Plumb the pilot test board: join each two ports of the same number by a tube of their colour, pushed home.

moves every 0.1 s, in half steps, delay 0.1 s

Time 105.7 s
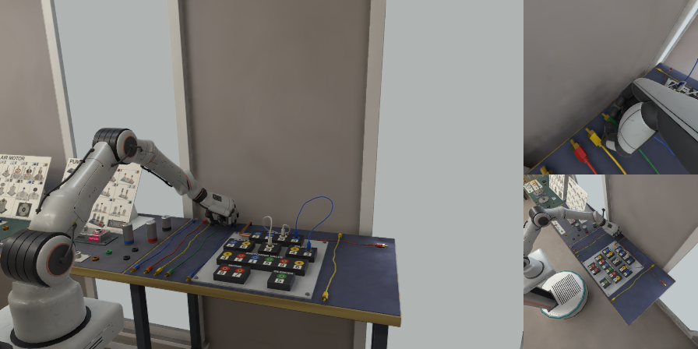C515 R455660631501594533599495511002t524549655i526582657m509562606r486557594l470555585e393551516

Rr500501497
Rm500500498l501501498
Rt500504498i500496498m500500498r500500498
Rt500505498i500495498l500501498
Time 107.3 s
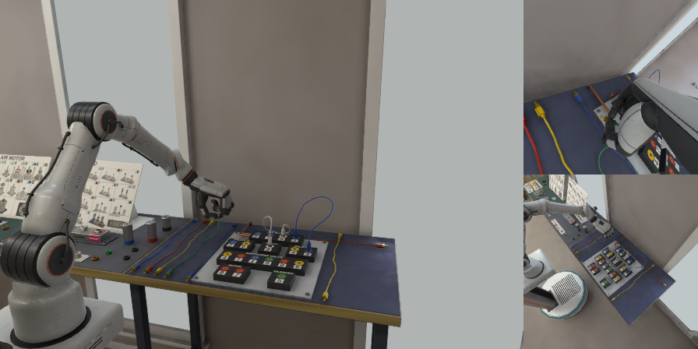C515 R455638595512599499598488516000t524552655i526578657m509562596r486559585l469558577e386530498

R509454406470498493500t502513494m500500498
R512454405470498493500t502514494i502487493m500500498r500501498
R516458404470498493500m500501498r500501498l500501499
R519462405470498495500t503515493i503486492l500501499
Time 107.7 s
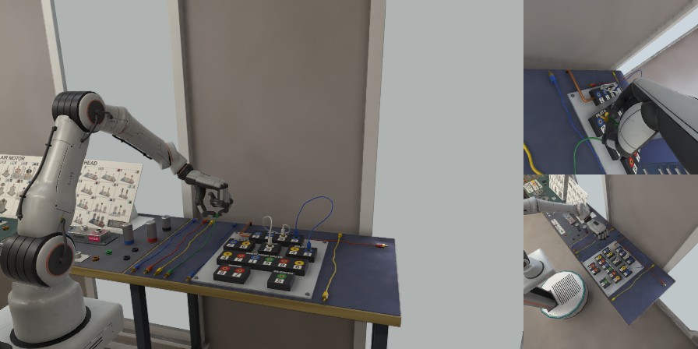C515 R457628573518596479597486521000t524552655i526578657m509563593r486560583l470558575e384523488

R525466406470498495500
R533470404470498495500t503516492i503485491m500500498r500500498l500500499
R539480404470498495500
R546488407470498495500
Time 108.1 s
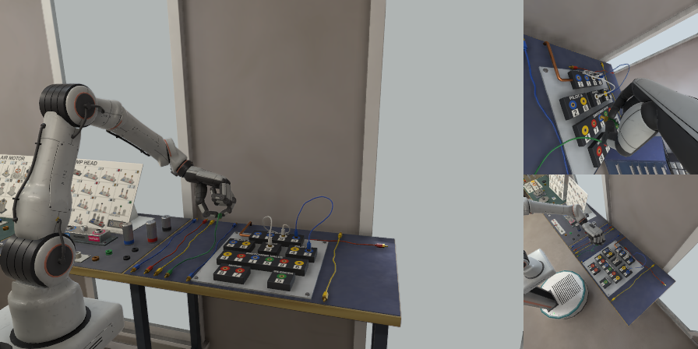C515 R462621552523589460596487526000t524552655i526578657m509564592r486560581l469559574e383519479

R554496407468500495500i503484491m500500499r499501499l501501499
R557502412470500495500
R565510417470498495500
R570516424470498497500
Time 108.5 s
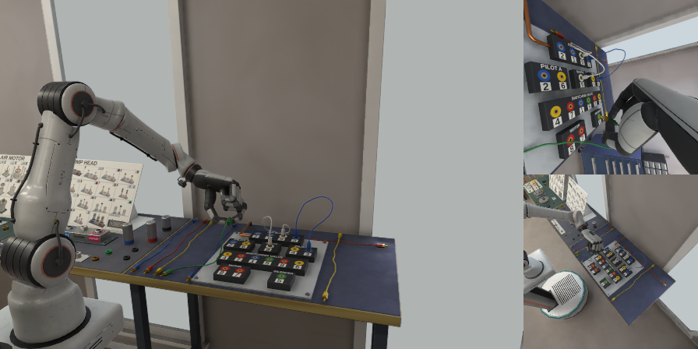C515 R473619531526578442595490529000t524552655i526578657m509564590r485561580l469559573e385518475

R578524428469496497500
R582528438467496498500
R587534449465494498500
R589542459464492496500
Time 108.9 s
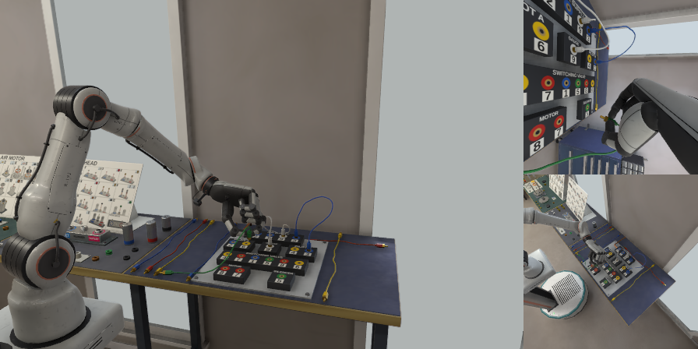C515 R490623515528562426594497533000t524552655i526578657m509564590r485561580l469560573e393521479

R587550467466490496500
R575556478470490497500
R554554485479492499500
R533550490489494498500
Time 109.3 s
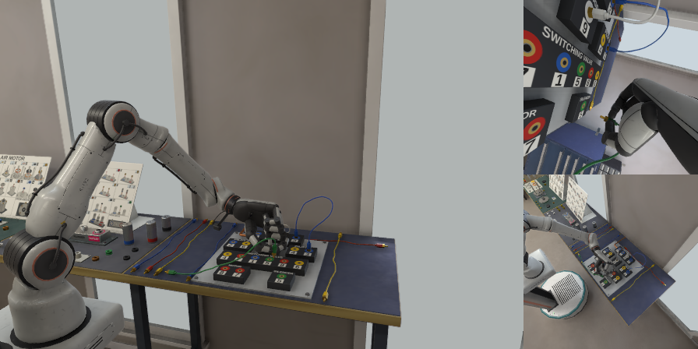C515 R508632507532542415593505537000t524552655i526578657m509564590r485561580l469560573e406532489

R515532492495494497500
R503514497500496498500
R498502500
hold
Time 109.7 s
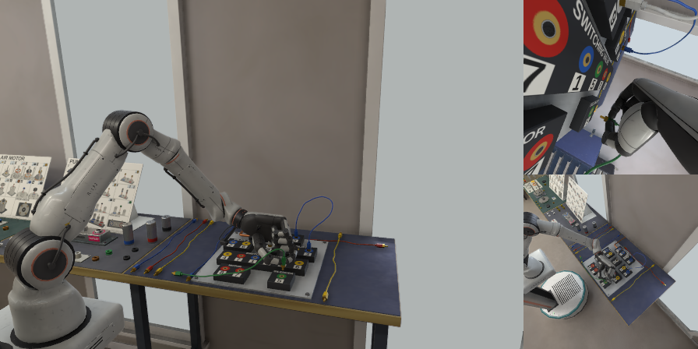C515 R513639505534536413592507539000t524552655i526578657m509564590r485561580l469560573e411537492

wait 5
R498498499
hold
hold
R498498499
hold
hold
R498512499500500502500
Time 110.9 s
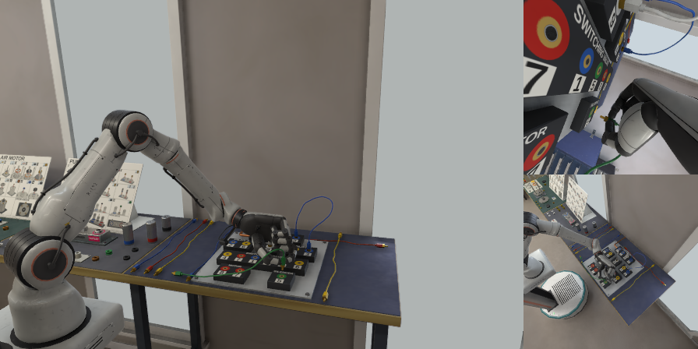C515 R513639506534537414592507539000t524552655i526578657m509564590r485561580l469560573e411537492

R498524500
R498524500499500502500
R498516500
R498512499
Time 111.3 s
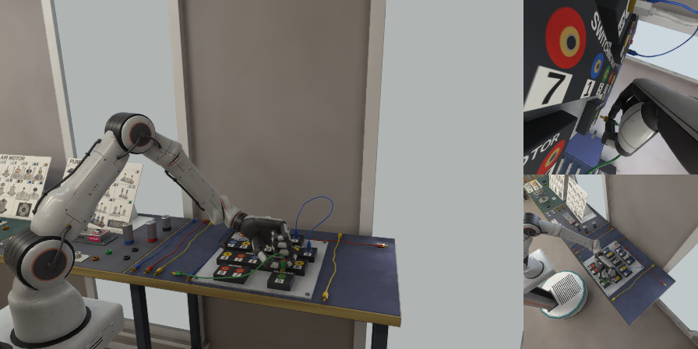C515 R512643506534537413592508539000t524552655i526578657m509564590r485561580l469560573e412539494

R498508499
R496506499
R496506499
hold
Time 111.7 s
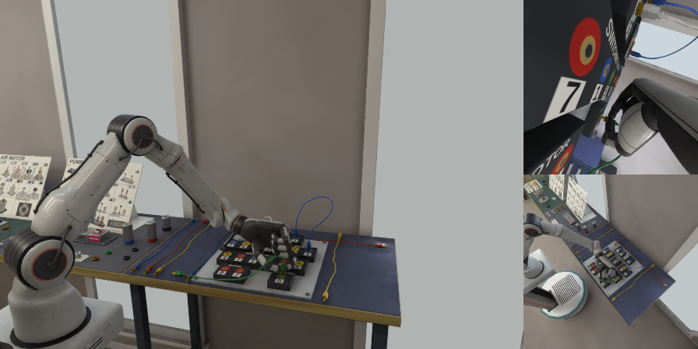C515 R512646506534537413592508539000t524552655i526578657m509564590r485561580l469560573e413540495

hold
hold
R499504496t504525486i505477484
R497506495t505532480i507470477
R495510495t506533479i507469476
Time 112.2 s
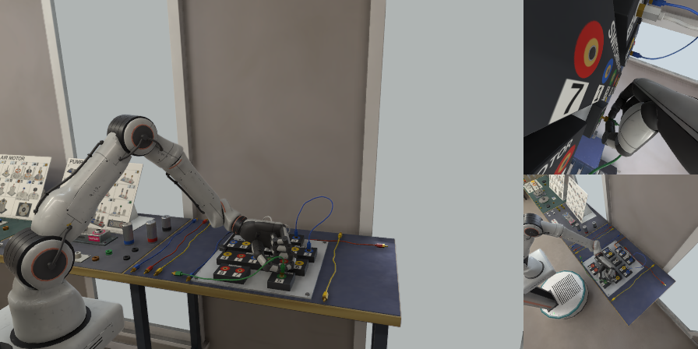C515 R512646507534537413592508539000t524552655i526578657m509564590r485561580l469560573e413540495

R495514495t506534479i508468476
R494516493
R494516491l500500499
R494516491500500502500
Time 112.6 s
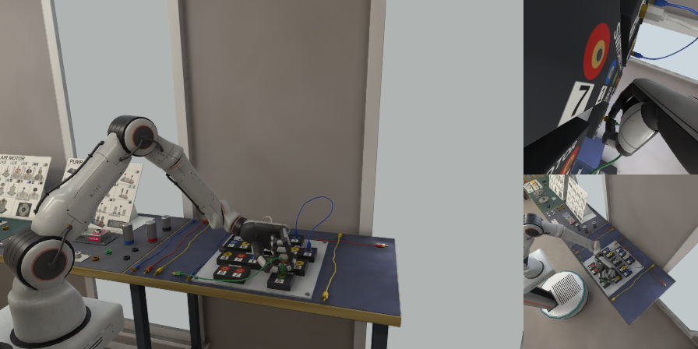C515 R512647506534537414592508540000t524553655i526579657m509564590r485561580l469560573e413540495

hold
hold
hold
hold
R497506495t506530481i507470479r500500499
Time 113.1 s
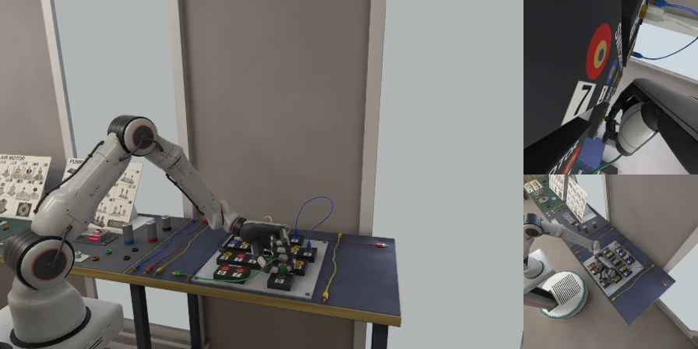C515 R512647506534537414591508540000t523553655i526579657m509564590r485561580l468560572e413540495

R498498499t502515493i503485492
Rt500499500i500500501r500500501
R497496497502500500500i500501500r500500501
R499490494513500503500t500498500i500502500
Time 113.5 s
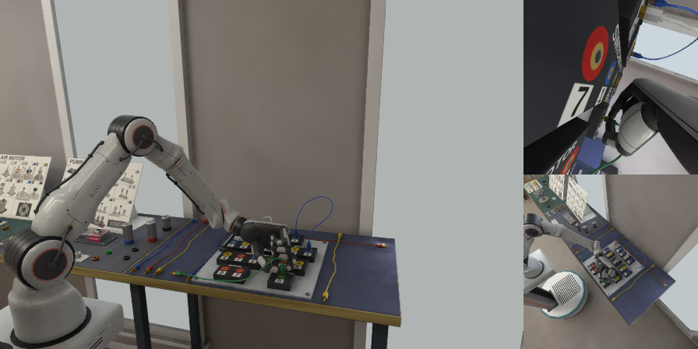C515 R512647507534538414592508539000t524552655i526579658m509564590r485561580l468560572e413540495

R500486492527500508500t500498499i500503499
R500480492535502510500t500496500i500504500
R500478492537502510500t500492500i499508499m500499507r500500504l501498505
R500478492539502509500t501495500m500498510r500500506l501498504
